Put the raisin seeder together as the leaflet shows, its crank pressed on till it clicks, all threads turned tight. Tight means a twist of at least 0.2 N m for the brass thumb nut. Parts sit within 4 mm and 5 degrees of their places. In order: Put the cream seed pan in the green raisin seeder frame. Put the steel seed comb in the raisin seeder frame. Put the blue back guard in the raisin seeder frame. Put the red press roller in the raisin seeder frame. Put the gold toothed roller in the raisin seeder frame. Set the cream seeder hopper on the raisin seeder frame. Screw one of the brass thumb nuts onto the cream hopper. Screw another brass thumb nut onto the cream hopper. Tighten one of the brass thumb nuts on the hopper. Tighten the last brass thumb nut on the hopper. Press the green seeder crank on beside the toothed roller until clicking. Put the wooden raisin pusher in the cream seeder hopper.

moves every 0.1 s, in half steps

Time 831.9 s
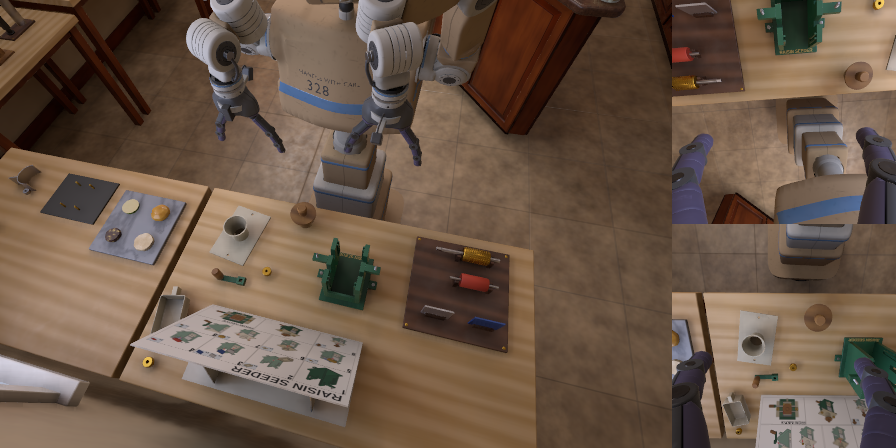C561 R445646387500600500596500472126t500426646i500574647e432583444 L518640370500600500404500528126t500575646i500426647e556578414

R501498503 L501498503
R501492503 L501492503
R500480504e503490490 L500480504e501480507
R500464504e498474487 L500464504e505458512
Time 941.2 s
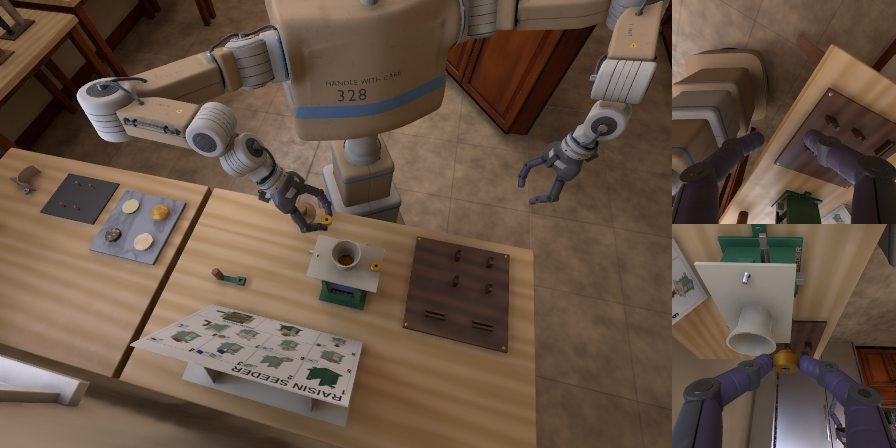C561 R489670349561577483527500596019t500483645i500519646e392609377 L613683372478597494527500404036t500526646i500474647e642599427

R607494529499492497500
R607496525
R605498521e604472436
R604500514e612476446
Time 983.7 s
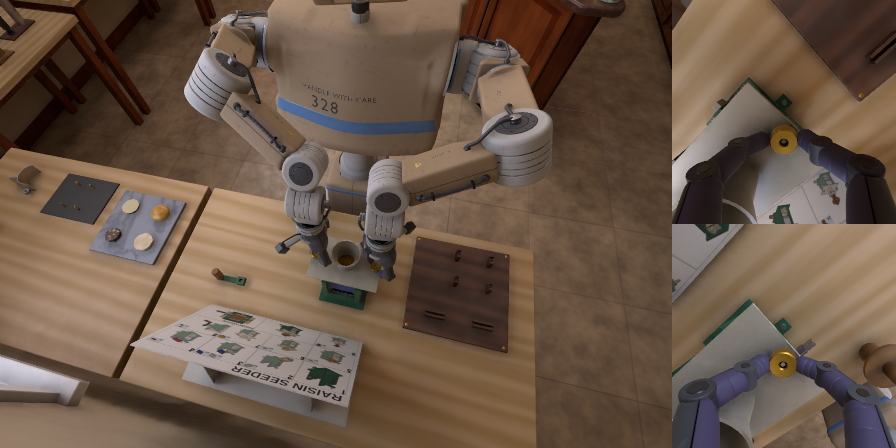C561 R480693337500600500446500584019t500481644i500517645e446597376 L516693328500600500554500416022t500519646i500481646e564601340

Lt500482492i500528488
Lt500483492i500525489
R498496504500522500500 L500496504500522500500t500482493i500526489
R498496504500558500500 L500496504500558500500t500482492i500525489
R498498504500582500500 L498496504500584500500
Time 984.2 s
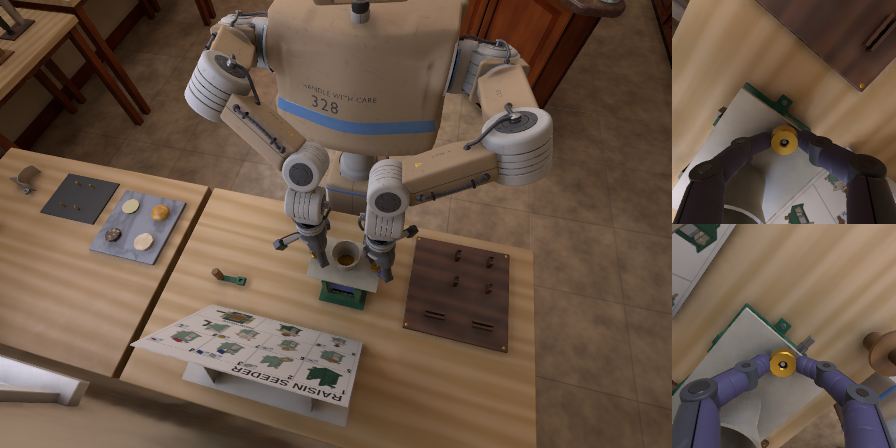C561 R480692337499600500464500593019t500481645i500517645e445598375 L515693328500600500536500407019t500518645i500483645e564600341

R498498504500590500500 L498496504500594500500
R498498504500592500500 L498496504499596502500
R498498504500592500500 L500496504499594502500e490480510
R497498505500590500500 L500496504498594499500
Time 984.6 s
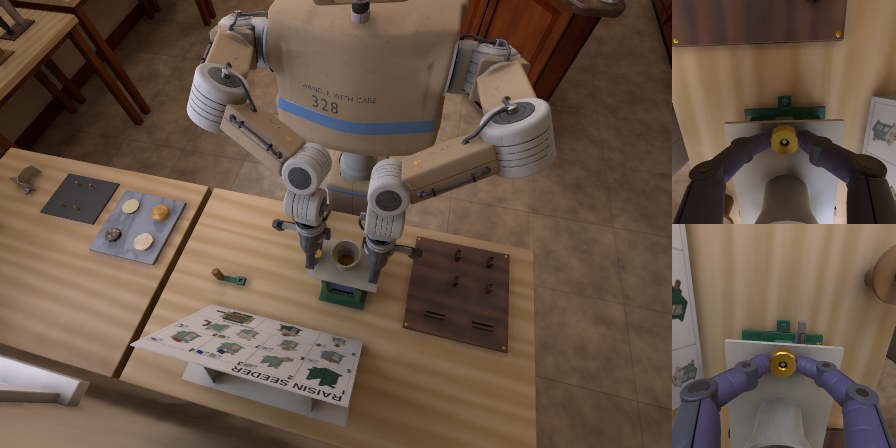C561 R480692337500600500530500595019t500481645i500517645e444603374 L516693328499600500467500405019t500519645i500483645e562597342

R497496505500592500500e500516496 L498496504498596499500
R497498505500574500500t500509497i500487495 L498496504500576500500t500491497i500513495
R497498505500538500500t500501500i500499500 L498496504500540500500t500501500i500501500
R497498505500492500500t500498500i500502500 L498496504500490500500t500502500i500498500
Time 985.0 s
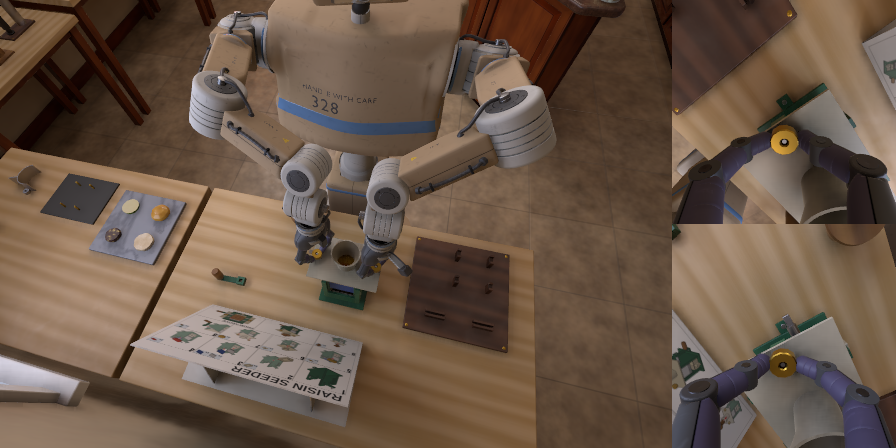C561 R480692337500600500573500569020t500480645i500517645e443605373 L516693328500600500424500435021t500519645i500482646e561594344

R497498505500444500500 L498496504500442500500t500502500i500498500
R500498504500416500500e511480506 L499498502500414500500t500501500
R500498504500408500500 L501498503500406500500
R501498503500406500500 L501498503498404499500
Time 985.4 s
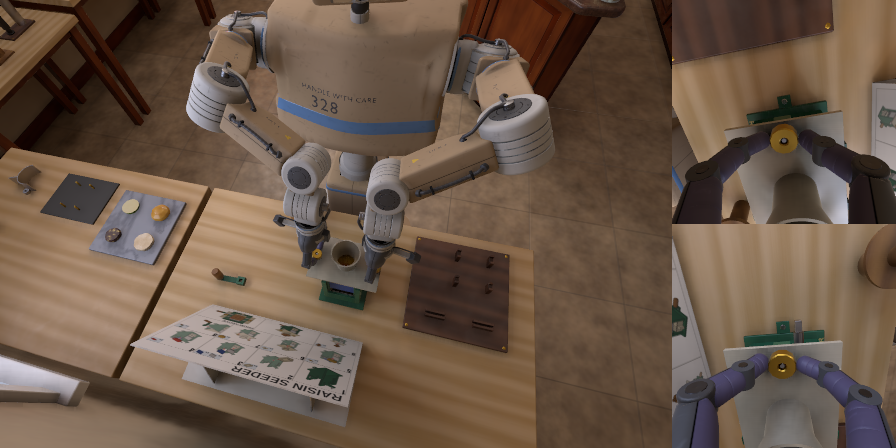C561 R480692337500600500528500596024t500478645i500519645e444602374 L515693328500600500470500405025t500521646i500480646e562597342

R501496503500408500500 L501498503498406499500
R498496504498408499500 L501498503500404500500
R498498504500410500500 L501498503500408500500e500514496
R498498504500428500500t500499500i500502501e504498502 L498498504500426500500t500498500i500503500
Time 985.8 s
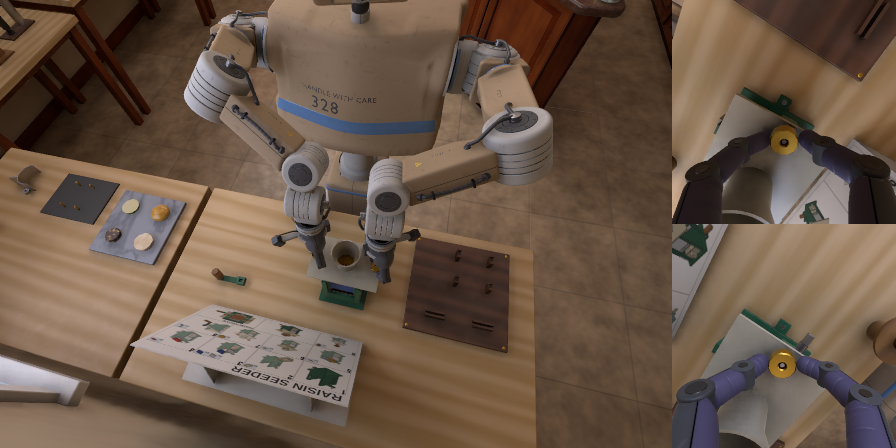C561 R480693337499600500461500592024t500478645i500519645e446598376 L516693328500600500539500408025t500521646i500480646e564601341

R500496504500464500500t500506499i500492498 L498496504500462500500t500491497i500513496
R498496504500510500500t500514495i500481493 L499496502500510500500t500484494i500523491
R499496502500556500500t500519493i500474489 L501498503500558500500t500482492i500526488
R498498504498584499500t500517493 L500496504500586500500t500482493i500526488
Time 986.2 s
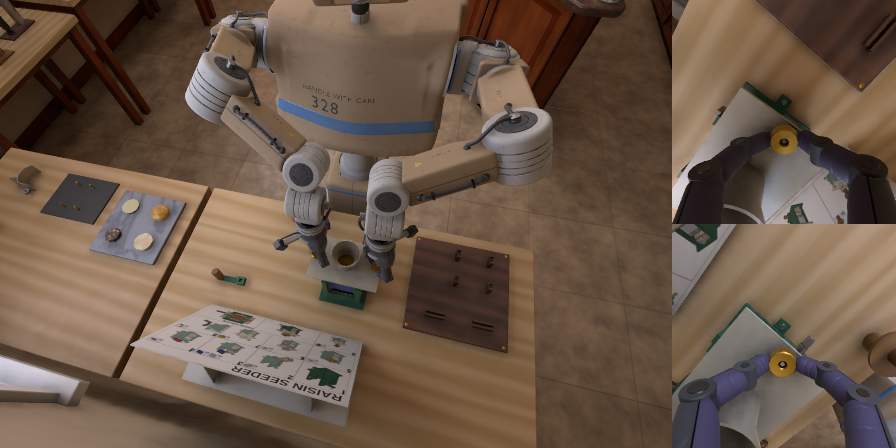C561 R480692337499600500463500593020t500480645i500517645e445599375 L515693328500600500536500407020t500519645i500482645e564600341

R498498504498592499500t500518493i500475489 L500496504500594500500i500526488
R498498504500592500500 L498496504500594500500
R498496504500592500500 L499496502500596500500e488480509
R498496504500590500500 L499496502499594502500
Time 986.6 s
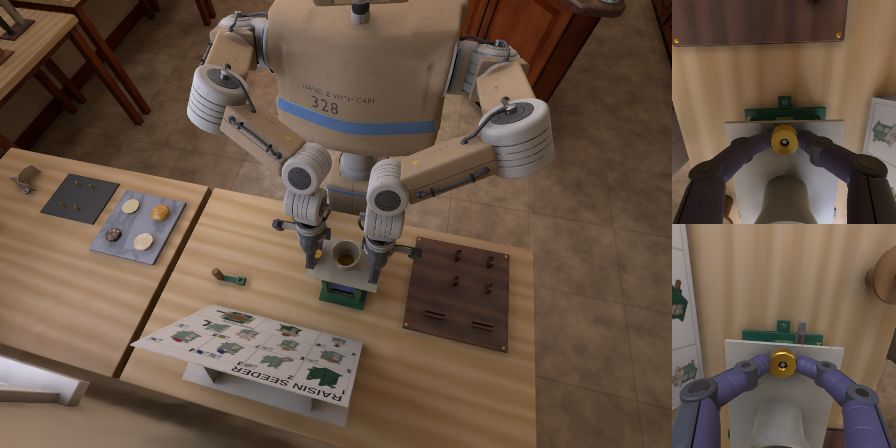C561 R480692337500600500530500595019t500481645i500517645e443603374 L516693328500600501468501405020t500519645i500483645e562597342

R498498504500594500500e501508498 L498496504497596501500
R497498505500572500500t500509497i500487495 L498496504498574499500t500491497i500514495
R497496505500538500500t500499500i500499500 L498496504500540500500t500501500i500501500
R497498505500490500500t500498500i500502500 L498496504500490500500t500502500i500498500
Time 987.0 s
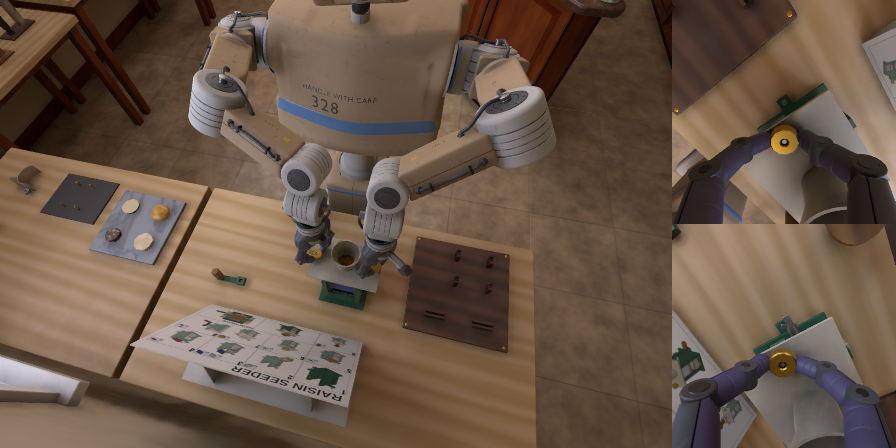C561 R480692337500600500573500568021t500480645i500517645e443605373 L516693328500600500424500435021t500519645i500482646e561594344

R497498505500444500500 L498498504500442500500t500502500i500498500
R498498504500418500500 L501498503500416500500
R499498502500410500500 L501498503500408500500
R501496503500408500500 L499498502500406500500e501516494
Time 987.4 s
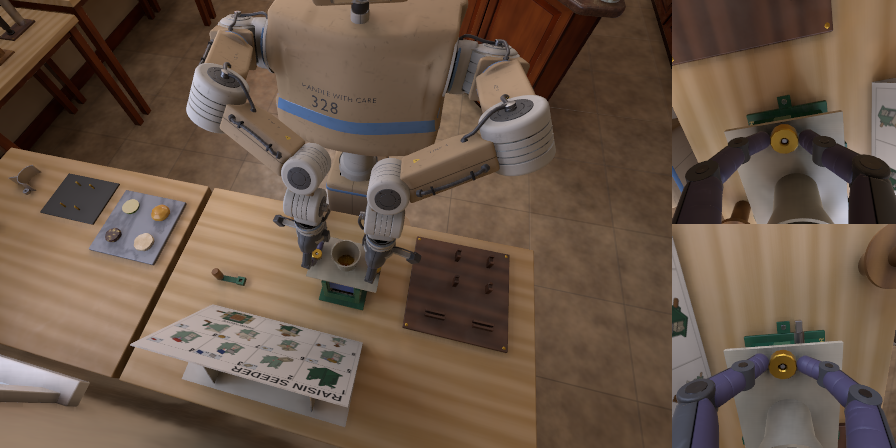C561 R480693337500600500528500596024t500478645i500519645e444602374 L515693328500600500469500405025t500521645i500480646e563597342

R500496504500408500500 L499498502500404500500
R500498504500408500500 L500496504500404500500
R500498504500410500500t500501500 L500498504501406498500
R498496504500428500500i500498500 L501498503501426498500t500497501i500503501
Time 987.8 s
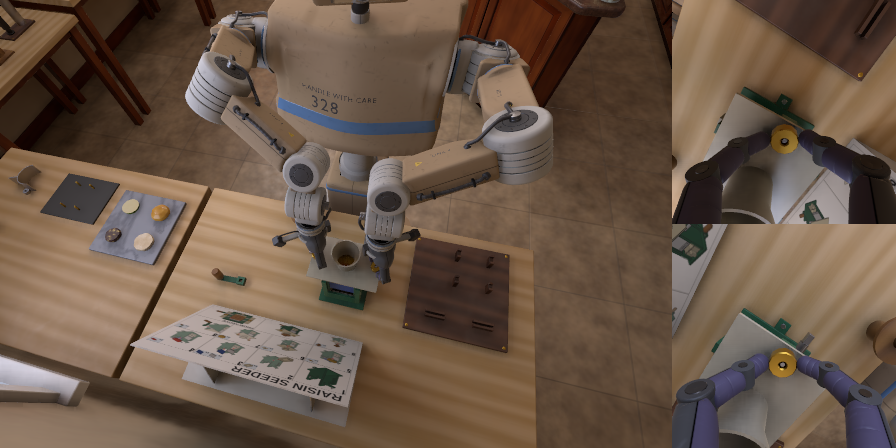C561 R480693337499600500460500592024t500478645i500519645e446598376 L515693328500600500540500408026t500521645i500480646e564601341

R498496504500464500500t500509497i500487496 L500498504500464500500
R498498504498510499500t500516494i500478491 L498496504498510499500t500499500i500500501
R500498504498556499500t500518493i500475489 L498496504498558499500t500494497i500509496
R498498504500582500500t500518493i500475489 L499498502500586500500t500487494i500519491e492484507
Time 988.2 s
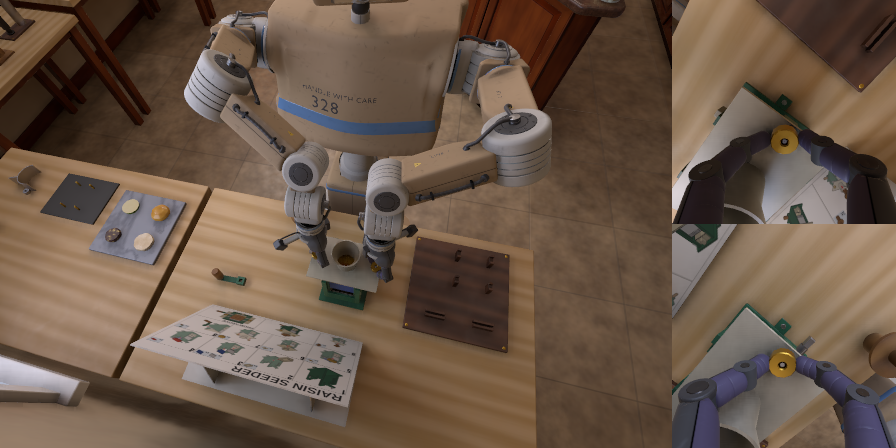C561 R480693337500600499463500593019t500480645i500516645e445598375 L515693328500600500536500407023t500520646i500481647e563601341

R499498502500592500500 L501498503500594500500t500484493i500524489
R498496504500594500500 L500496504500596500500t500483493i500525488
R498498504500592500500 L498496504500594500500t500482493i500526488
R498498504500592500500 L498496504500594500500
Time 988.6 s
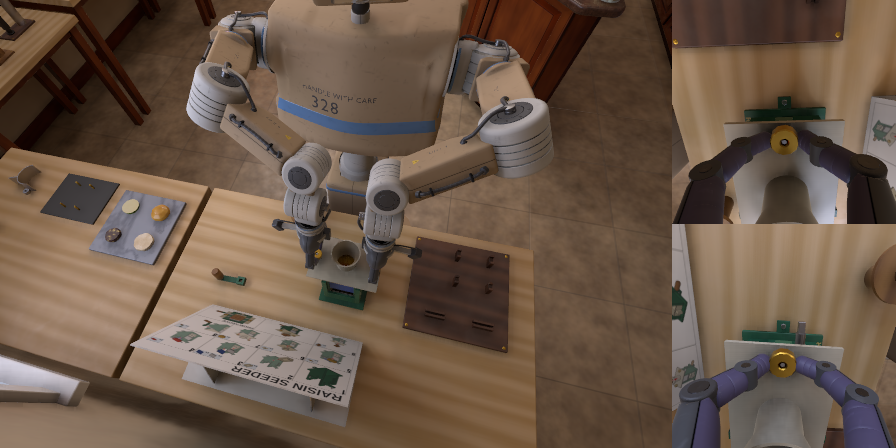C561 R480693337500600500531500595019t500481645i500516645e444603374 L515693328500600500467500406020t500519645i500483646e562597342

R498496504500592500500 L500496504499594502500e490480510
R498498504500572500500t500509497i500487495e501508498 L500496504499576502500t500491497i500514495
R498498504500538500500t500499500i500499500 L501496503500540500500t500500499i500501500
R498498504500494500500t500498500i500502500 L499496502500494500500t500502500i500498500
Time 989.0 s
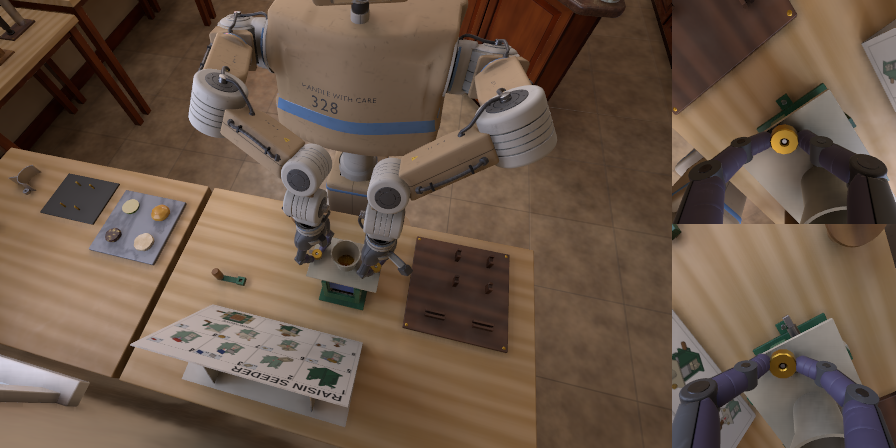C561 R480692337500600500572500569020t500480645i500517645e443605373 L516693328500600500425500434021t500520645i500482646e561594344

R498498504500450500500t500498500 L499496502500448500500t500502500i500498500
R498498504500424500500 L499496502500422500500t500501500
R498498504500418500500 L501498503500414500500
R500496504498416499500 L500498504500412500500
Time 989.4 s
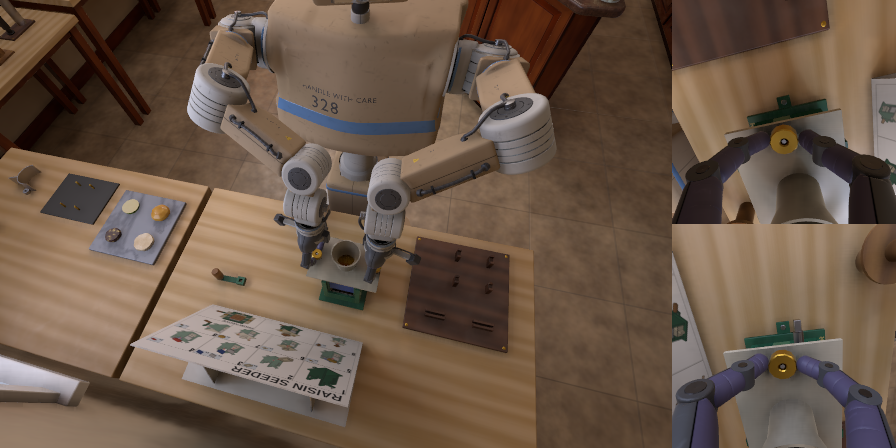C561 R480693337499600500533500594024t500478645i500519645e444602374 L515693328499600500465500406025t500521645i500480646e563597342

R500496504498416499500 L500498504501412498500
R498498504500418500500t500501500 L499498502501414498500i500499500
R498498504500414500500t500502500 L499498502500412500500e497514496
R500498504500436500500 L501498503498434499500
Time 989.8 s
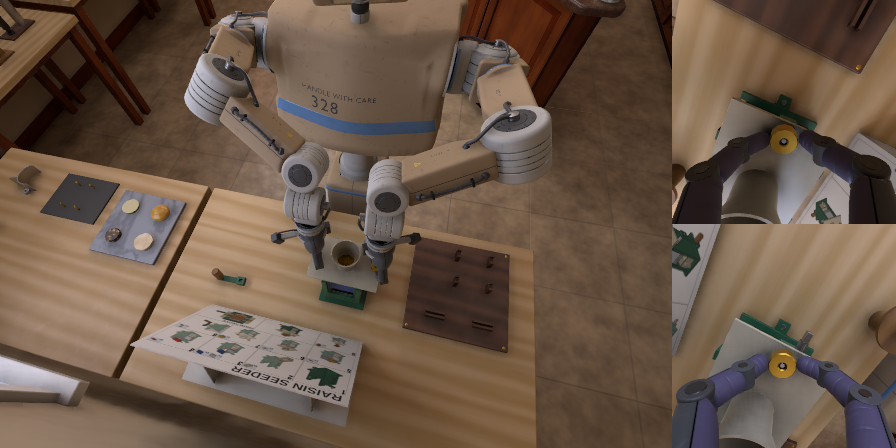C561 R480693337500600500471500596024t500478645i500519645e445598375 L515693328500600500529500404026t500522645i500479646e564600341

R500496504500468500500 L500496504500468500500
Lt500501500i500499500
Rt500502499
Lt500502501
Li500499501
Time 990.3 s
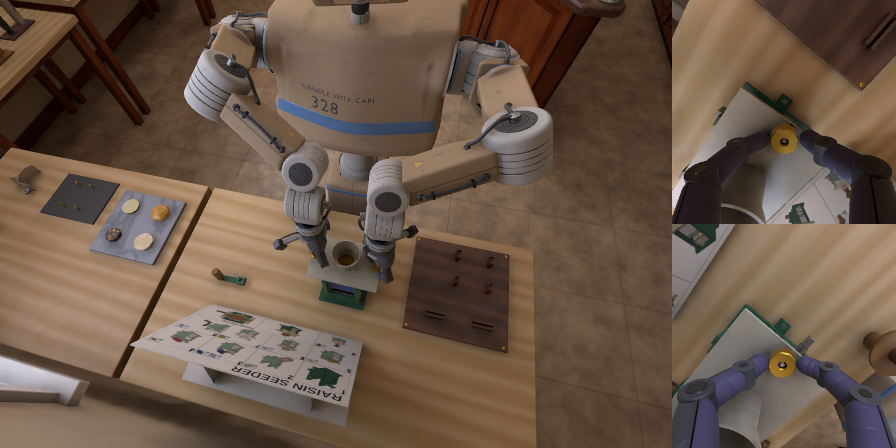C561 R480693337500600500458500591024t500478645i500519645e446598376 L515693328500600500542500409030t500524646i500478647e564601341

hold
Rt500503499 L501500503
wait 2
R501498503 L501498503498498499500i500499500
R501498503500502500500 L503498504498494499500
L503498504500490500500
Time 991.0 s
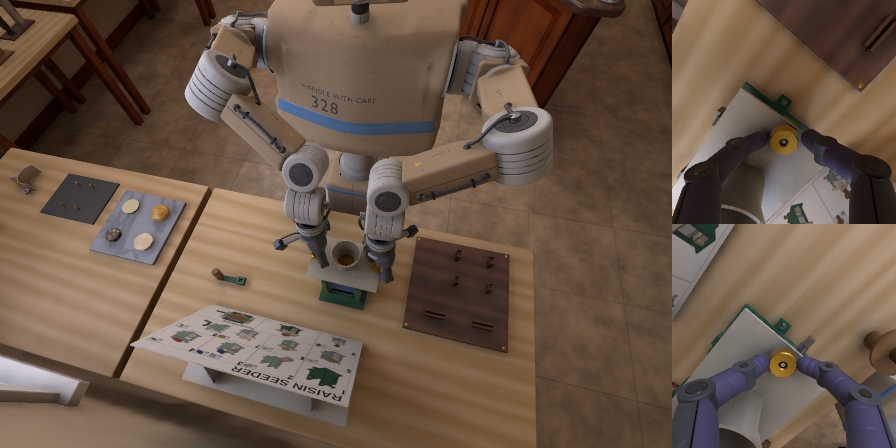C561 R480693337500600500458500591023t500479645i500519645e446598376 L516693328500600500544500410030t500524646i500477647e564601341

R501498503500502500500t500505499i500494499 L501498503500488500500t500494500i500505500
Rt500519493i500473488
Rt500530484i500457473 Lt500494500i500505500
Rt500534481i500453467 L498498504500498500500t500498499i500502499
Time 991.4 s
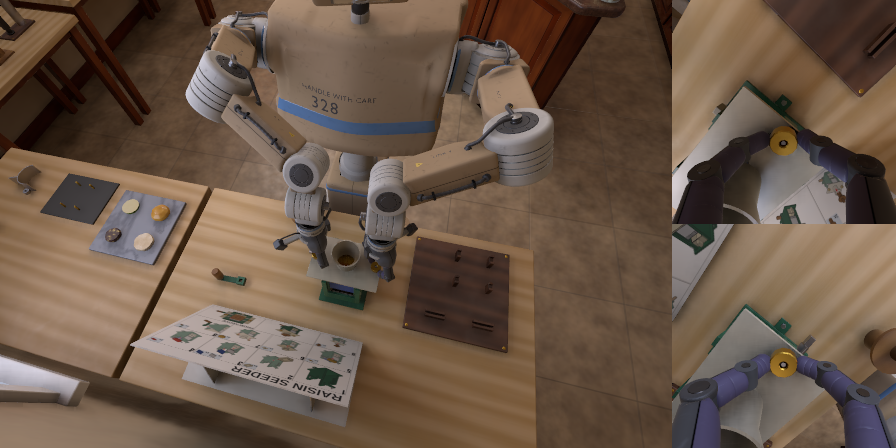C561 R480693337500600500459500591019t500481645i500517645e446598376 L516693328500600500549500413023t500520647i500480647e564601341

Rt500534480i500453467 Lt500490496i500515495
Lt500481492i500526488
R498496504498502499500 L500498504500504500500t500477489i500532484
R498496504498518499500 L501498503500520500500t500477489i500532483
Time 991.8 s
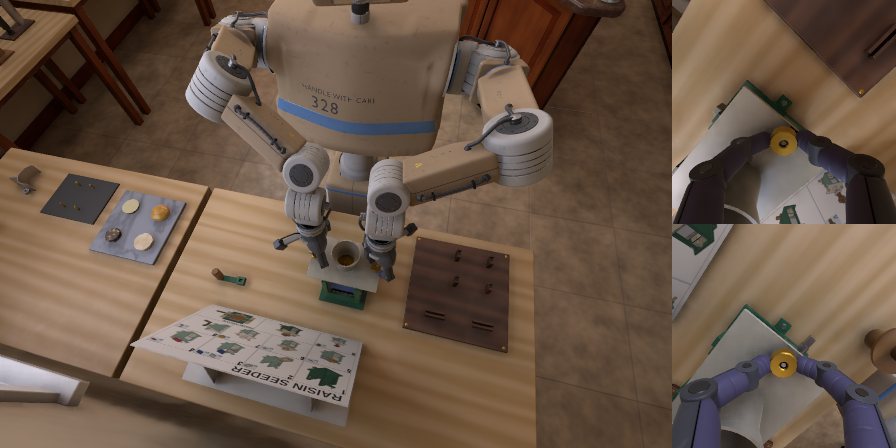C561 R480693337500600500460500592018t500482644i500517645e446598376 L516693328500600500549500413020t500518646i500482646e564601341

R498496504500538500500 L501496503500538500500t500476489i500532483
R498496504500546500500 L500496504500548500500t500477489i500533482
R498496504500548500500 L500496504500550500500t500476488i500534481
R498496504500548500500 L500496504500550500500i500534482
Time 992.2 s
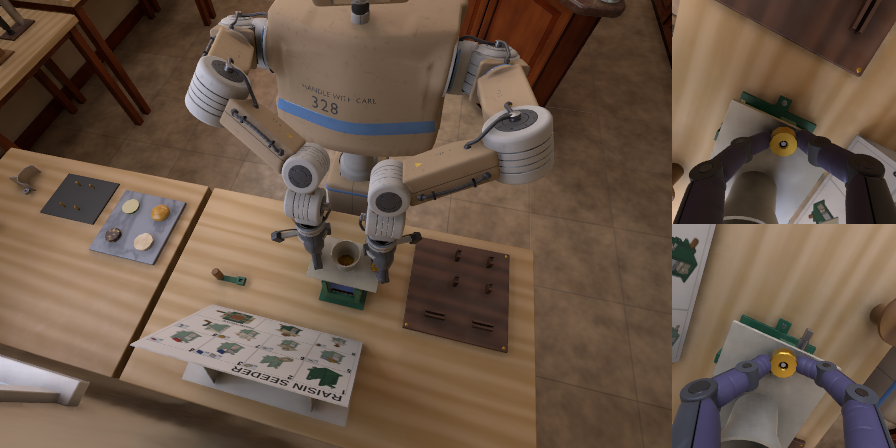C561 R480693337500600500489500599018t500482644i500516645e445600375 L516693328500600500519500402019t500517645i500482646e564600341

R498496504500550500500 L498496504500550500500
R498496504500550500500 L498496504500550500500
R498496504500548500500 L498496504500550500500
R498496504500548500500 L500496504498552499500
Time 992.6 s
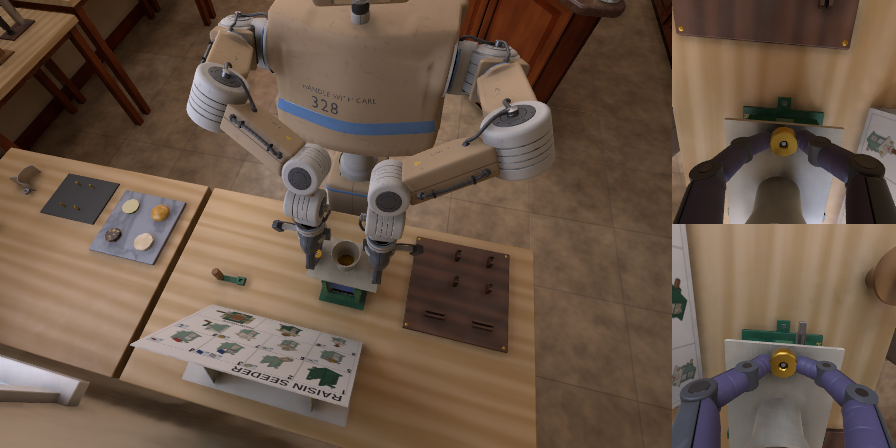C561 R480693337500600500525500597018t500482644i500516645e444602374 L516693328500600501482501402019t500518645i500482646e563598342

R498496504500548500500 L498496504499550502500i500535481
R498496504499550502500 L494496506499550502500e492486507
R498496504500552500500 L493496508500552500500t500477489i500532483
R497496505498550499500 L492496507500550500500
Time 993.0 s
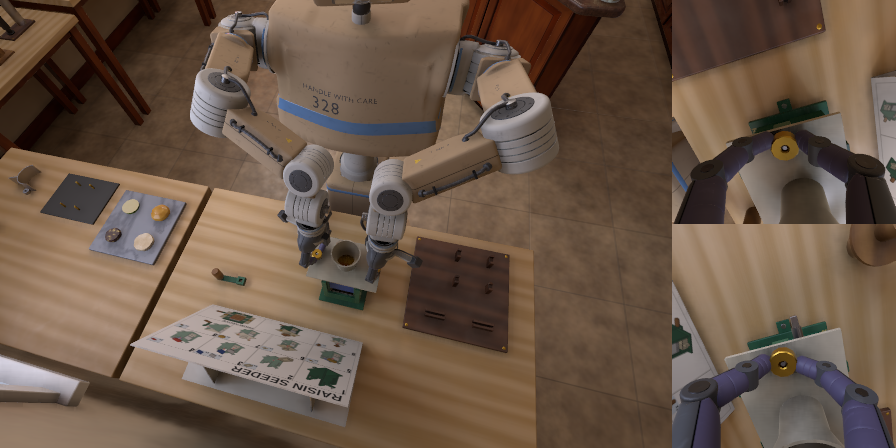C561 R480693337500600501558500582018t500482644i500516645e443605373 L517693327500600500448500415017t500517645i500484645e562595343

R497496505498546499500 L492496510502548501500i500530484
R493498508502528501500 L491496511501532503500
R492496510502512501500t500533481i500456469 Lt500480491i500527486
Lt500481491i500525487
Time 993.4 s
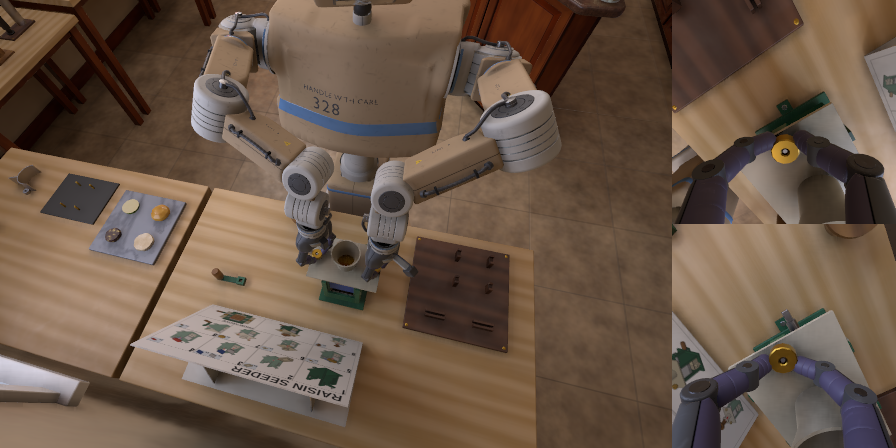C561 R481693336500600500574500567016t500482644i500515645e443606373 L517693327500600499430500428014t500516645i500486645e562594343

R491496511499500502500t500531482i500457470 Lt500482492i500524488
hold
Rt500531483i500458471 Li500523489
Rt500524488i500466480 Lt500486494i500518492
Rt500509497i500487495 Lt500495498i500506498
Rt500499500i500501500 Lt500501500i500499500
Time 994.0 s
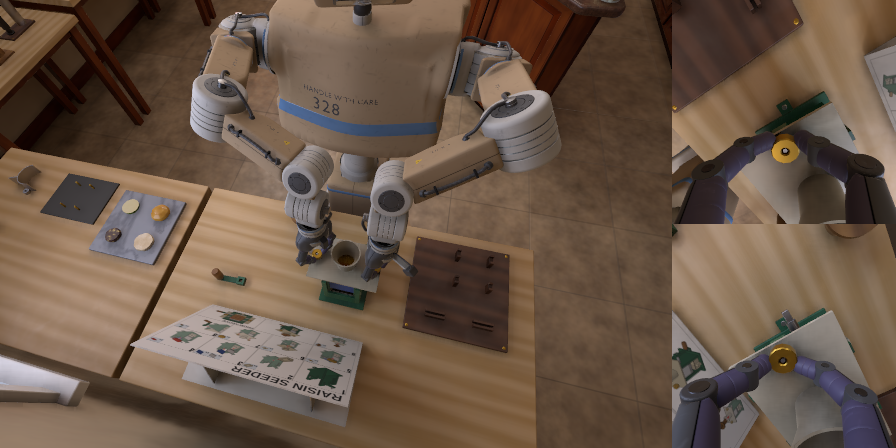C561 R481693336500600500574500567017t500482644i500516645e442606373 L517693327500600499430500428016t500517645i500485645e562594343

Rt500497500i500503500 Lt500503500i500497500
Rt500497500i500502500 Lt500504500i500496500
Lt500504500i500495500
Lt500505500i500494501
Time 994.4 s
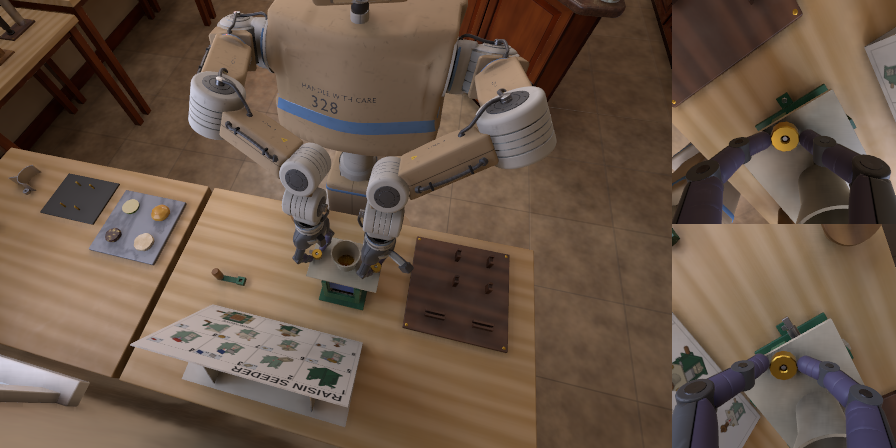C561 R479692338500600500574500567025t500478645i500520645e443606373 L515693329500600500430500429026t500522646i500480646e561594343

Rt500501499 Lt500503500
Lt500501500
Ri500499499 Li500499500
Rt500501500 L498498504500498500500
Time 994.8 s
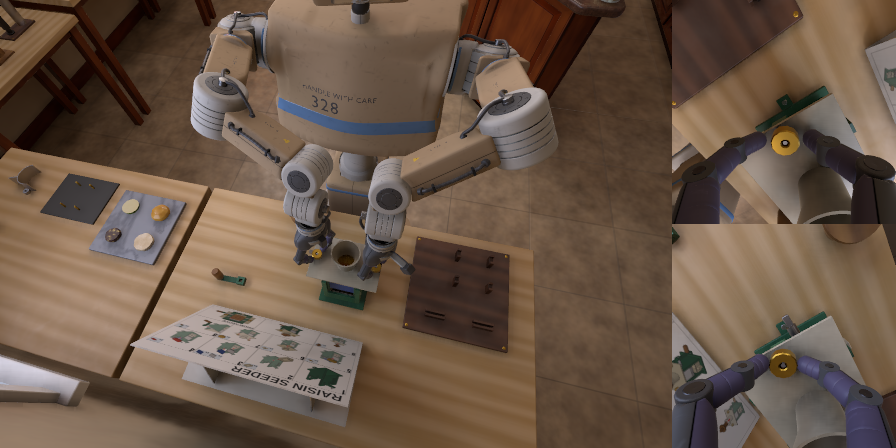C561 R480693337499600500574500567024t500479644i500520645e443606373 L516693328499600500430500429033t500525646i500476646e562594343

R500498504500498500500
hold
hold
R499498502500484500500t500498502i500504502 L501496503498480499500
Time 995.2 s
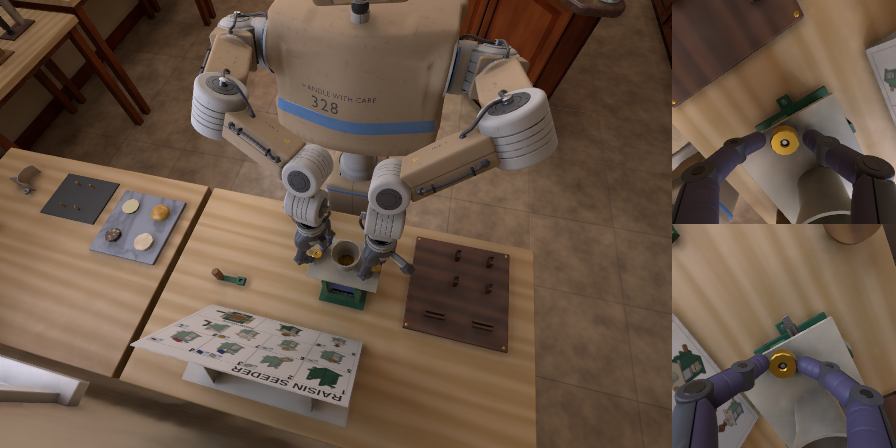C561 R480693337499600500574500568024t500479644i500519645e443606373 L516693328499600500430500428033t500525646i500476646e562595343

R499498502500468500500t500497502 L501494503498458499500t500496499i500506499
R498498504498456499500t500497502i500505502 L501496503500440500500t500491497i500514496
R500498504498448499500i500502501 L499498502500432500500t500486496i500520493
R498498504500444500500i500501500 L499498502500428500500t500502501i500496501
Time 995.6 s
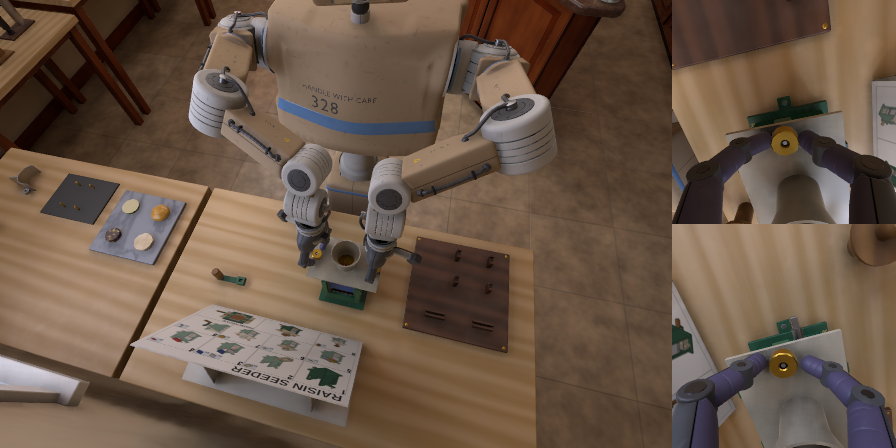C561 R480693337500600500550501587031t500475647i500523647e443604373 L516693328500600500464500407022t500520644i500482645e563597342

R498498504500442500500 L499496502500426500500t500505502i500493502
R498498504500444500500t500501500e510488503 L499496502500426500500t500506502i500492502
R499498502500444500500t500501499 L499498502501426498500t500503501i500496501
R501498503500444500500 L501498503501426498500i500499500
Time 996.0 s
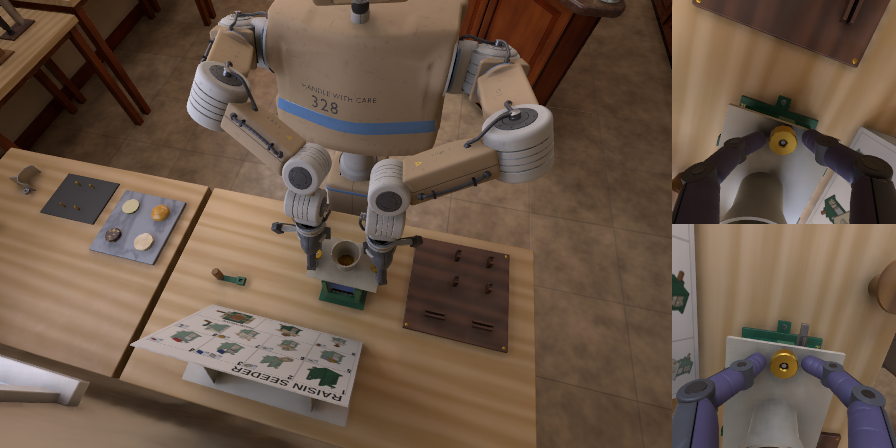C561 R480693337500600500508500600031t500476646i500524647e445601374 L516693328500600500519500402033t500525646i500475647e564600341

R500498504500448500500t500506500i500495500 L500498504500432500500t500494500i500505500e499508497
R498496504500468500500t500505500 L500498504500458500500
R498496504500488500500 L498496504500484500500t500494500i500505500
Rt500501500i500495500 Lt500496500i500505500
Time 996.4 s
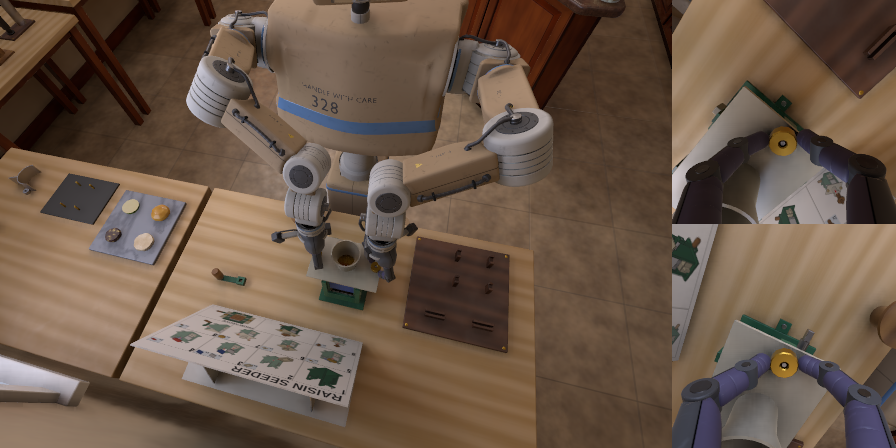C561 R480693337499600500483500599023t500480646i500520647e445600375 L516693328500600500550500413024t500520646i500479647e564601340

Rt500512496i500484494 Lt500498499i500502499
Rt500524489i500468484 Lt500487495i500518493
Rt500530484i500461476 Lt500477489i500532484
R498498504500508500500t500526486i500464479 L499496502500508500500t500473487i500536480
R500496504500516500500t500525488i500465481 L499496502498516499500t500475487i500535481
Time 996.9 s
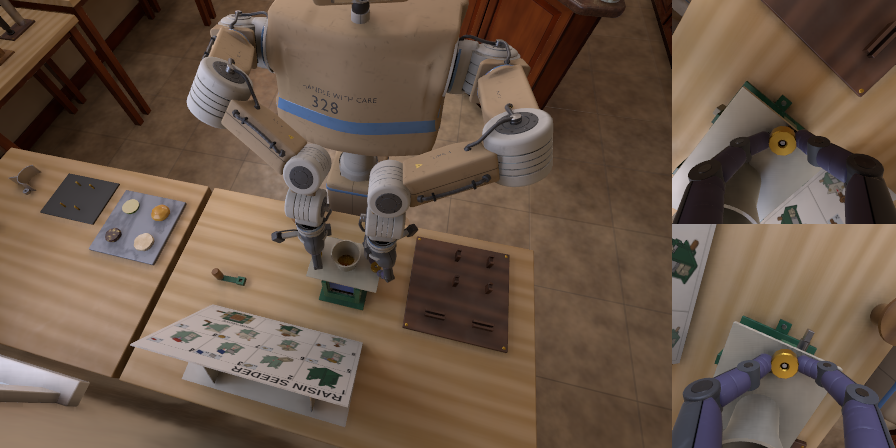C561 R480693337499600500487500599018t500483645i500518646e445600375 L516693328500600500547500411019t500517646i500481646e564601340

R500496504498520499500 L500496504498520499500
R498496504498520499500 L500496504500522500500t500477489i500535482
R498496504500520500500 L500496504500520500500i500534482
R500496504500522500500 L500496504500520500500
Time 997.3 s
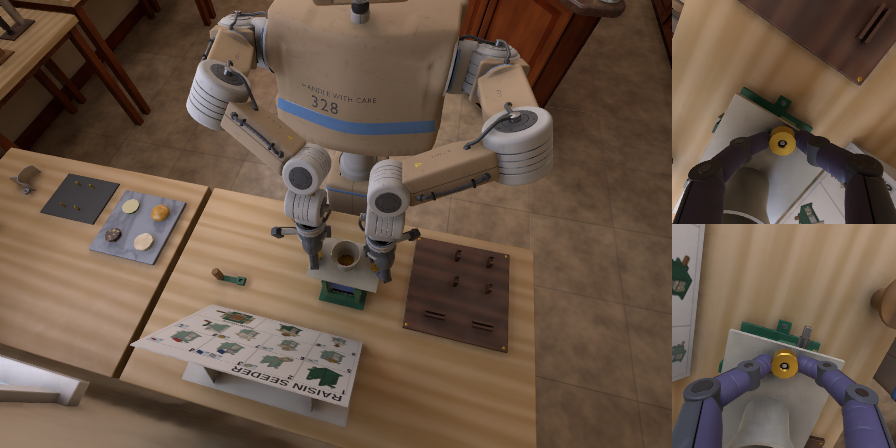C561 R480693337499600500502500600018t500483645i500518646e445601374 L516693328500600500533500406019t500517645i500481646e564600341

R500496504500522500500 L500496504500522500500
R498496504500522500500 L498496504500522500500i500533483
R498496504500522500500 L498496504500522500500t500478489
R498496504500522500500 L500496504500522500500
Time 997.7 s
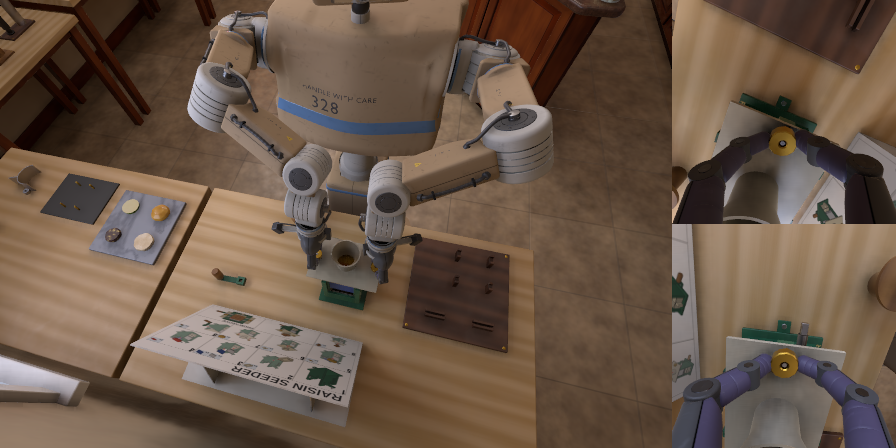C561 R480693337499600500518500598018t500483645i500518646e445602374 L516693328500600500518500402019t500517645i500481646e563600341

R500496504500522500500 L500496504500522500500
R500496504498520499500 L500496504500520500500
R500496504498514499500 L498496504497514501500
hold
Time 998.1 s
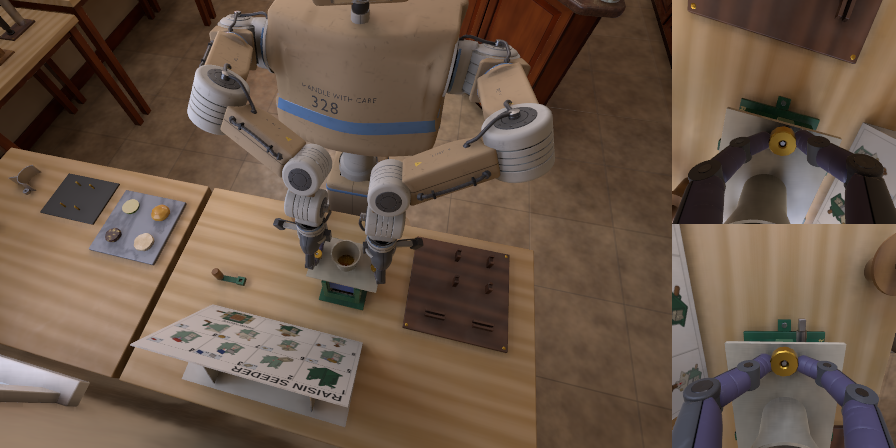C561 R481693337500600500529500596018t500483645i500517646e444603374 L516693328500600500506500400019t500517645i500481646e564599341

L500496504500502500500
R494498506t500524489i500467482
Ri500467483
Rt500518492i500475488
Rt500506498i500491497
Rt500499500i500501500
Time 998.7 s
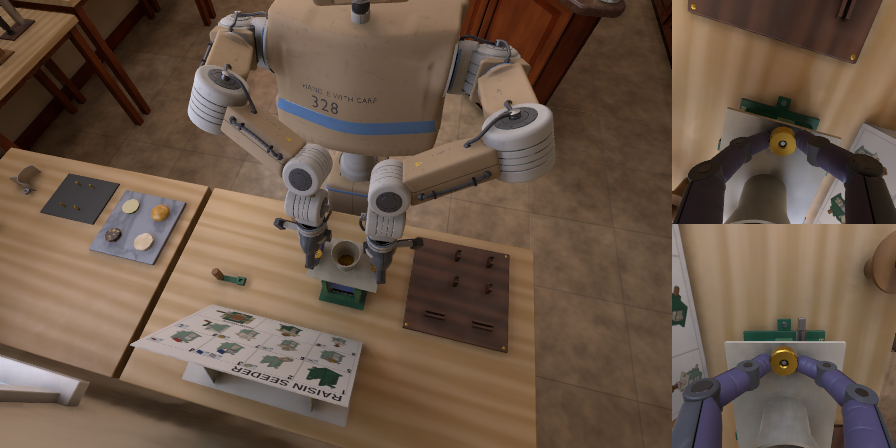C561 R481693337500600500529500596019t500482646i500518646e444603374 L516693328500600500507500400019t500517645i500481646e564599341

Rt500497500i500503500
Rt500496500i500505500
hold
hold
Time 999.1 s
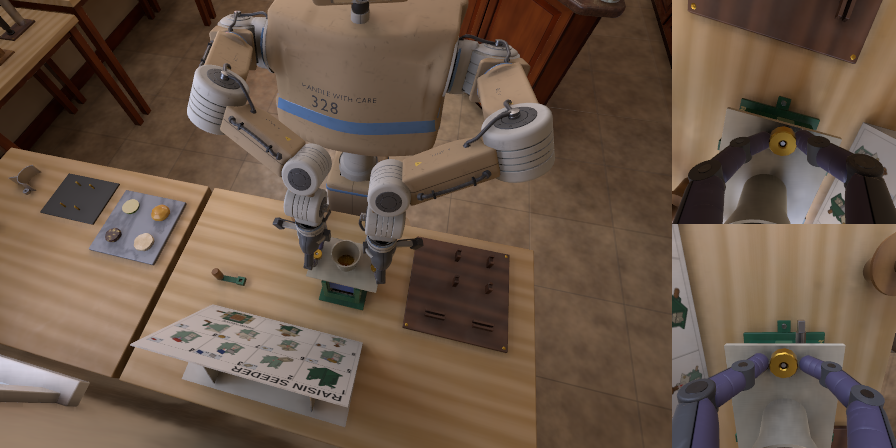C561 R480693337500600500529500596029t500477646i500523646e444603374 L516693328500600500507500400019t500517645i500482646e564599341

Rt500498500
Ri500501500
Ri500501500
Rt500499500
hold
R498496504500498500500
Ri500501500
R498498504500500500500
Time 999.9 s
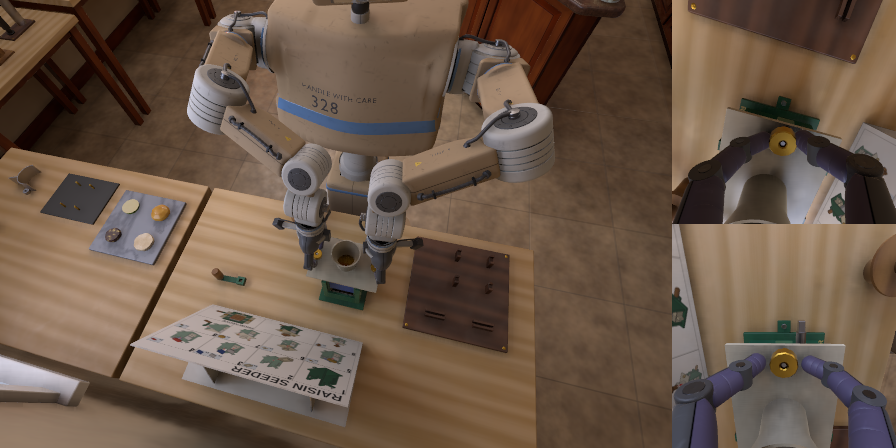C561 R480693337500600500529500596032t500475646i500524646e444603374 L516693328500600500507500400019t500517645i500482646e564599341

R498498504500500500500t500501500i500499500
R500498504500490500500t500504499i500494499
R500498504500478500500t500500501i500500501
R500498504500456500500t500499500i500500501
